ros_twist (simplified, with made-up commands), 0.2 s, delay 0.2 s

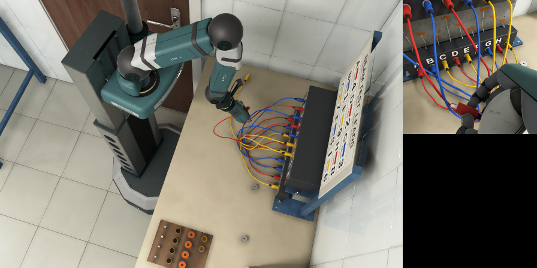R 405 190 998, 1 63 -78, 80 -48 -37, 1, tips 17 35 105, 19 57 107, 7 45 63. Base. Camera 575 -499 2420, -18 33 -93, 88 47 -1

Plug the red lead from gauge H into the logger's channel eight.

twist: {linear: {x: 0.164, y: -0.172, z: 0.110}, angular: {x: 0.13, y: 0.34, z: -0.89}}
gripper: {position: 0.000}
thumb: {thumb_x: 0.000, thumb_y: 0.000, thumb_z: 0.000}
index: {index_x: 0.000, index_y: 0.000, index_z: 0.000}
middle: {middle_x: 0.000, middle_y: 0.000, middle_z: 0.000}
cmd_vel: {linear: {x: 0.000, y: 0.000}, angular: {z: 0.00}}
